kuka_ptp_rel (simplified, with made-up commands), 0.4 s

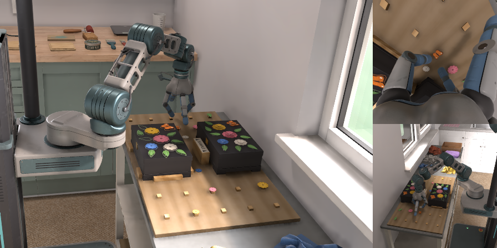R joints 41 -88 42 76 -1 63 48, 506 234 95, -1 -1 -100, 100 -1 -1, 28, tips 0 -23 157, 124 0 138, 0 24 157, -124 0 138. Torso joints 535. Base. Camera 45 -1431 837, 26 87 -42, 96 -26 7

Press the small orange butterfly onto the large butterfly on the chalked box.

PTP_REL {A1 -0.11, A2 -0.21, A3 2.71, A4 -1.50, A5 0.35, A6 -1.14, A7 -1.12}
GRIP(28.1)
